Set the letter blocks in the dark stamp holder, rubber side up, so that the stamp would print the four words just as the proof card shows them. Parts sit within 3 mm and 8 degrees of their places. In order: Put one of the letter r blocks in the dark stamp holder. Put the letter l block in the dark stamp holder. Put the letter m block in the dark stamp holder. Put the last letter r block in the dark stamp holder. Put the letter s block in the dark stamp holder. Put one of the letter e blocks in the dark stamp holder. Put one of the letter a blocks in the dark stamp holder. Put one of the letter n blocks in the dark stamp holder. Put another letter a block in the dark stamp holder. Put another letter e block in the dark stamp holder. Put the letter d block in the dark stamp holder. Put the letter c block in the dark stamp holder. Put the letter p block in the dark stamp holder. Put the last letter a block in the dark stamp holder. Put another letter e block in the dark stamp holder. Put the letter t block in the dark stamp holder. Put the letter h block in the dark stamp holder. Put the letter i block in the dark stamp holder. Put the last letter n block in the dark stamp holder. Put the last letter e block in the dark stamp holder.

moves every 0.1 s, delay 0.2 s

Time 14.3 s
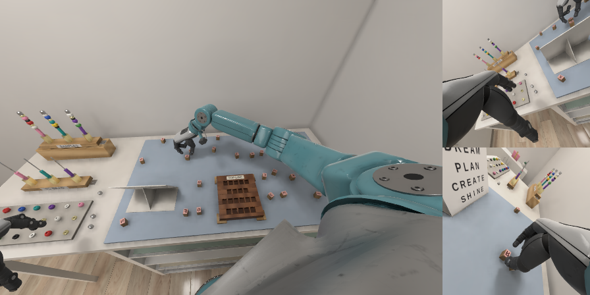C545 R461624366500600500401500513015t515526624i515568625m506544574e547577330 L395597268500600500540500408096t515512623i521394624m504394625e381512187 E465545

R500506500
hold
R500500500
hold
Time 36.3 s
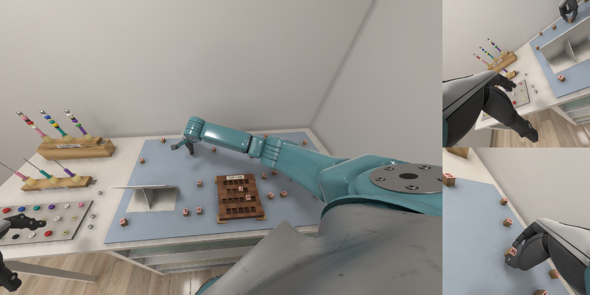C545 R464628375500600501458499591011t515529624i516566625m507544575e543582327 L395597268500600500540500408096t515512623i521394624m504394625e381512187 E465545

Rt500504500i500497500
Rt500504500i500497500
Rt500502500i500499500
Rt500507498i500493498m500500498
Rt501513495i502488496m500500497
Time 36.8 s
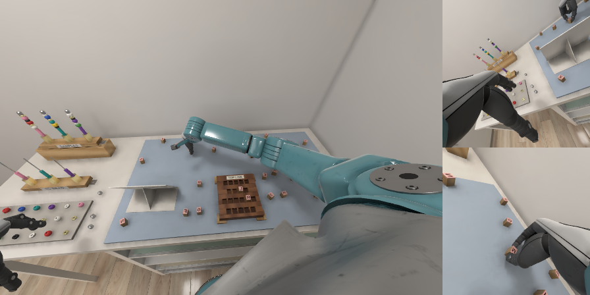C545 R464628375500600501458499591006t516533625i516564625m507544575e543582327 L395597268500600500540500408096t515512623i521394624m504394625e381512187 E465545

R500496500t501515495i502486495m500500497
R500489500t501515495i502485495m500500497
R501487498500497500500m500500497e505492505
R504492496500493500500m500500497
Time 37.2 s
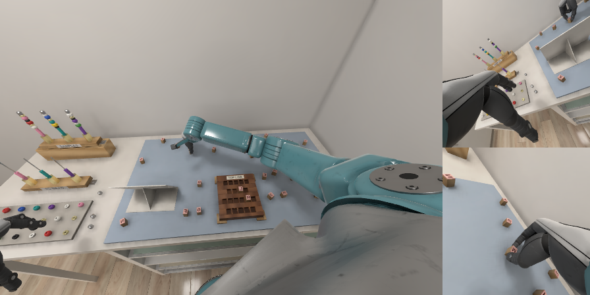C545 R464627375500600501458499591003t516535624i516562625m507544572e543582327 L395597268500600500540500408096t515512623i521394624m504394625e381512187 E465545

R508497492499486500500m500500497
R512499487499478500500
R515497484500471500500m500500497
R517496482500467500500
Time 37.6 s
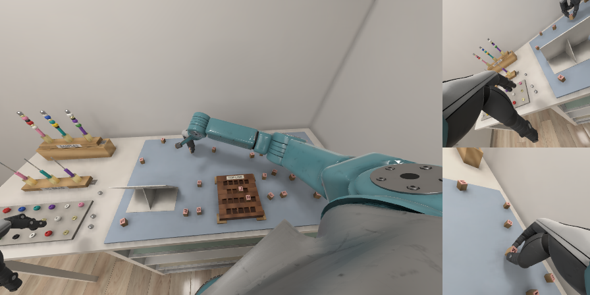C545 R466624372500600500444500583003t515535624i515562625m507544568e548579328 L395597268500600500540500408096t515512623i521394624m504394625e381512187 E465545

R518497480500465500500m500500497
R518497480499465500500
R518496480499464500500m500501498
R517496481499464500500
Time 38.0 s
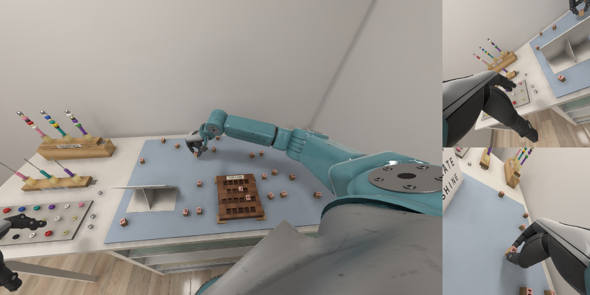C545 R473623364500600501411500546004t515535624i515562625m507544565e562576329 L395597268500600500540500408096t515512623i521394624m504394625e381512187 E465545

R517495481499464500500
R518492480499464500500
R519490480499465500500
R518489480499465500500
